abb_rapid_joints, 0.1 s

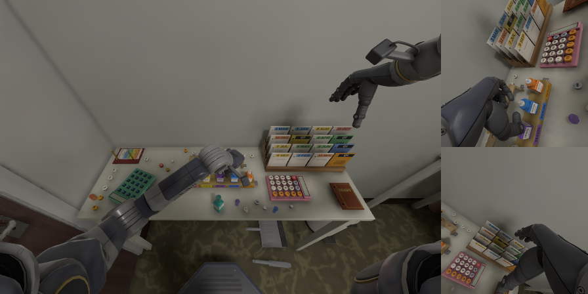R joints 68 92 -50 96 80 -96 24, 483 -343 435, 0 0 -100, 100 0 0, 96, tips 15 -12 123, 21 106 124, 4 106 125, -13 107 122, -28 104 102. L joints 12 40 -64 94 20 -75 16, 484 -52 132, 10 8 -99, -75 66 -2, 14, tips 17 -26 107, 17 -67 108, 6 -44 74, -10 -40 66, -22 -39 59. Torso joints 634. Base. Head 0 48. Camera 112 -1 694, 67 0 -74, 0 -100 0
T_ROB_R: MoveAbsJ [68.1,92.4,-49.9,95.6,79.6,-96.3,23.7], vmax, fine, tool0;
T_ROB_R: g_MoveTo 96.0;
T_ROB_R: Set_thumb [14.9,-12.0,123.1];
T_ROB_R: Set_index [21.1,105.6,124.2];
T_ROB_R: Set_middle [3.9,106.3,125.3];
T_ROB_R: Set_ring [-12.5,106.7,121.6];
T_ROB_R: Set_little [-28.1,104.4,102.2];
T_ROB_L: MoveAbsJ [11.9,40.4,-64.0,94.4,20.4,-75.0,15.8], vmax, fine, tool0;
T_ROB_L: g_MoveTo 14.1;
T_ROB_L: Set_thumb [17.0,-26.4,106.6];
T_ROB_L: Set_index [17.5,-67.5,107.8];
T_ROB_L: Set_middle [6.3,-43.5,74.1];
T_ROB_L: Set_ring [-10.1,-39.9,66.1];
T_ROB_L: Set_little [-21.7,-38.5,59.1];
Set_torso [634.1];
Set_base [0.0,0.0,0.0];
Set_head [0.0,48.0];

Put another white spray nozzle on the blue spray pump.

T_ROB_R: MoveAbsJ [68.1,92.4,-50.0,95.5,79.6,-96.3,23.7], vmax, fine, tool0;
T_ROB_L: MoveAbsJ [1.9,40.3,-64.2,93.8,10.0,-81.8,31.6], vmax, fine, tool0;
T_ROB_L: g_MoveTo 14.3;
T_ROB_L: Set_thumb [17.0,-26.2,107.0];
T_ROB_L: Set_index [17.7,-68.1,107.5];
T_ROB_L: Set_middle [6.3,-43.6,74.3];
T_ROB_L: Set_ring [-10.1,-39.9,66.2];
T_ROB_L: Set_little [-21.1,-38.7,58.4];
Set_base [0.0,0.1,0.0];
Set_head [-0.1,48.0];
